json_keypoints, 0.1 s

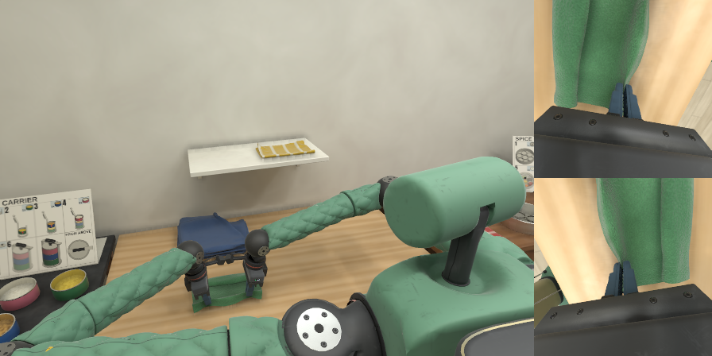R 556 324 31, 6 18 -98, 99 8 8, 4. L 545 467 30, 9 -17 -98, -99 -8 -7, 4. Base. Camera -326 397 850, 90 -15 -41, -17 -98 -2
{"right": {"points": [548.1, 302.1, 148.6, 543.8, 323.1, 29.9, 567.6, 325.0, 31.8]}, "left": {"points": [534.0, 487.1, 148.3, 532.6, 466.0, 29.5, 556.4, 467.9, 31.3]}, "base": [0.0, 0.0, 0.000]}

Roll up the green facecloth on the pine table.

{"right": {"points": [544.5, 302.3, 162.3, 551.3, 323.6, 43.9, 573.4, 325.3, 47.6]}, "left": {"points": [531.6, 487.4, 165.1, 542.0, 467.1, 46.8, 561.7, 468.8, 50.0]}}
